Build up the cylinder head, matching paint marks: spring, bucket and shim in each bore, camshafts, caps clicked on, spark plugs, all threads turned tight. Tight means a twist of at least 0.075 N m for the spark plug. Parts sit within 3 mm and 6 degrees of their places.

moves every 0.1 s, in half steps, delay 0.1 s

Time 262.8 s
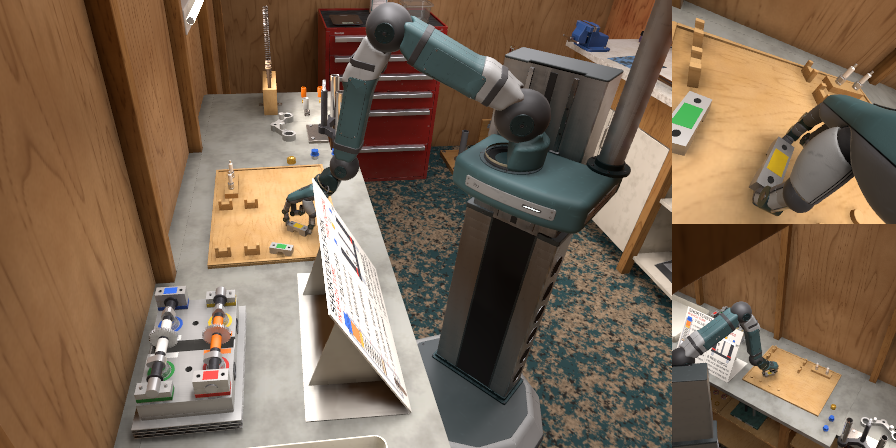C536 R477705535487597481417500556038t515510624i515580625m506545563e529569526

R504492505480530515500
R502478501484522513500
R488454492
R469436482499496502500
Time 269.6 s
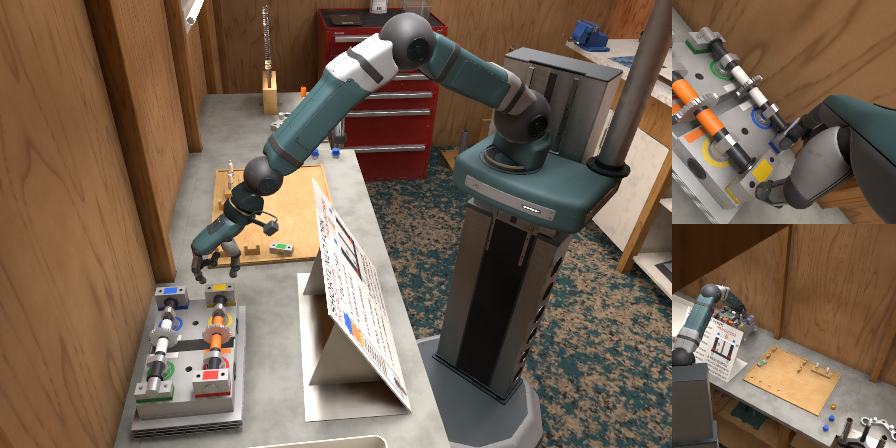C536 R442672444500600500405500467029t515516625i515577626m507543574e533563479

R507492522498506499500t500496500i500504500
R512484547497512501500t500488500i500512500
R515474578496518499500
R516474602494524498500
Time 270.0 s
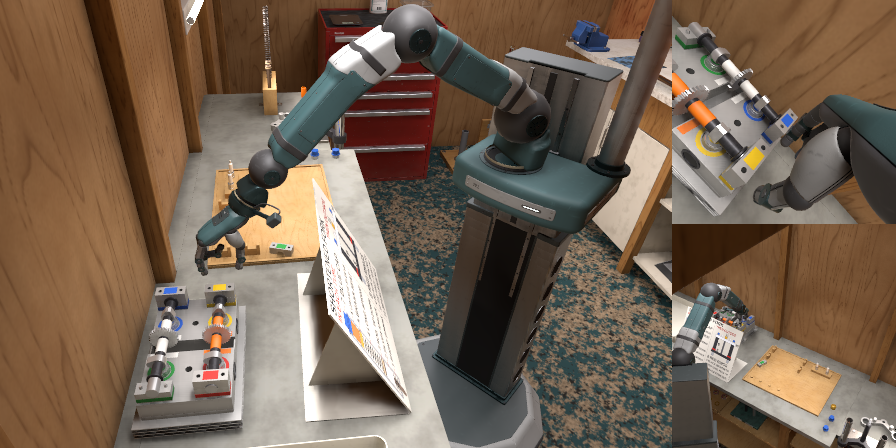C536 R445669453500600498403499475043t515507625i515587626m507543574e535558484

R509482624493530500500
R498496636491536499500
R492514637491536499500
R491528636491536499500
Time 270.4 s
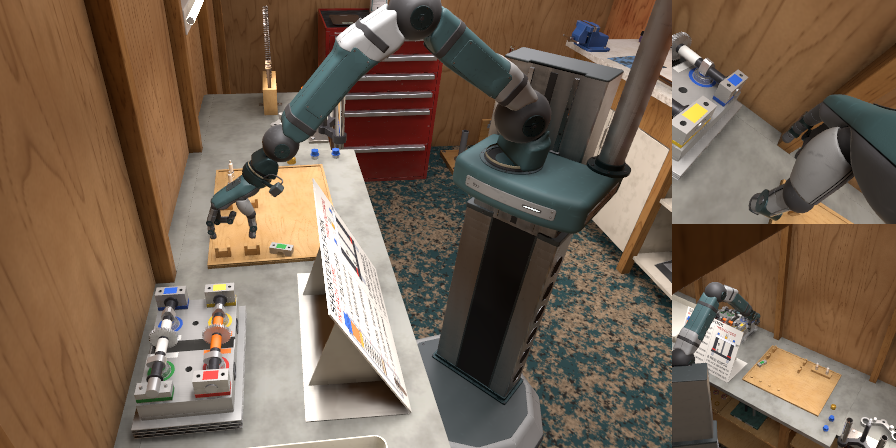C536 R445667480499600491400499500047t515504624i515589626m507543574e536553495

R500544633493536500500
R516556627492534502500
R540568616492532502500
R560572601492530502500
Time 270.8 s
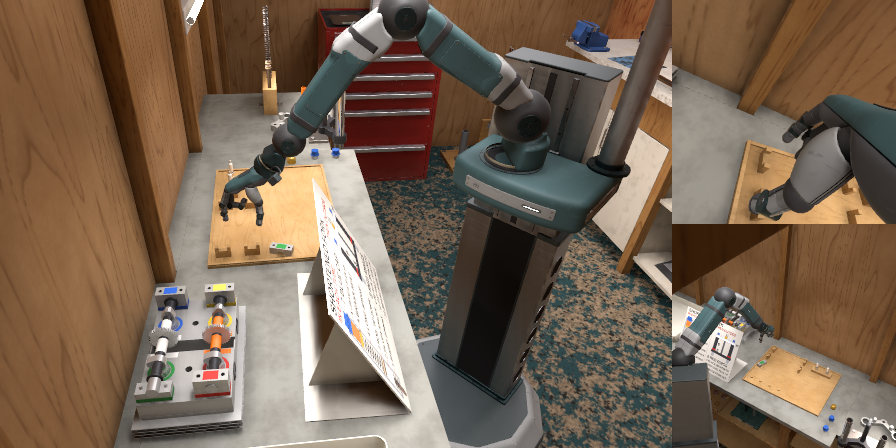C536 R448679506496599485403500525047t515504624i515589626m507543574e533557507

R576568580493526503500
R581558559496520502500
R571544541497514501500
R552530527497510501500
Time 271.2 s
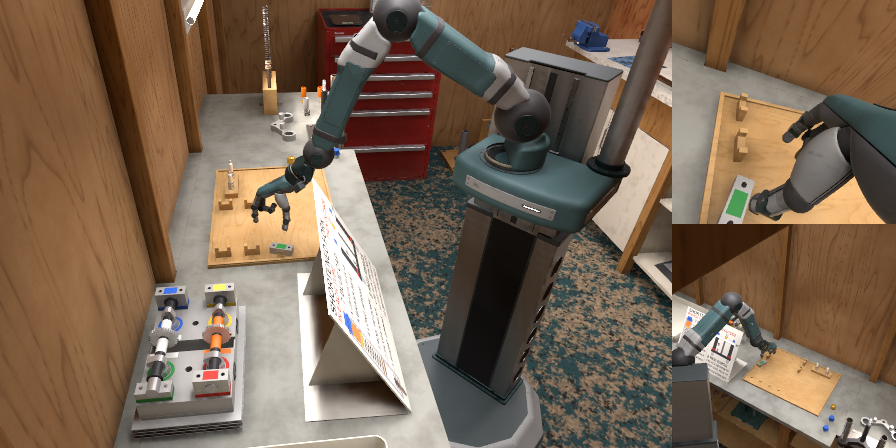C536 R464691518492598482408499540047t515504624i515589626m507543574e532560514

R526516515
hold
hold
hold
R499506490504492498500
